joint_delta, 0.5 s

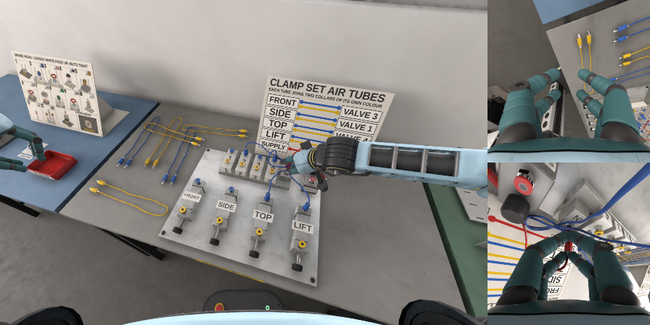R joints 90 59 -110 121 -132 50 145, 510 -171 119, 54 19 -82, -39 92 -5, 0, tips 19 -5 131, 19 6 132, -19 6 133, -19 -10 133. L joints 96 76 -88 67 -85 103 -43, 442 547 234, -8 -12 -99, 83 -56 0, 25, tips 19 20 131, 19 -20 131, -19 -20 131, -19 20 131. Torso joints 757. Base. Head -1 52. Camera 129 0 611, 62 -1 -79, -1 -100 0

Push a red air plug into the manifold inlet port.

R484494498490482491507500t500514492i500477487m500476486r500525487 L500499500499500500500500t500500500i500500501m500500501r500500501 B500500500
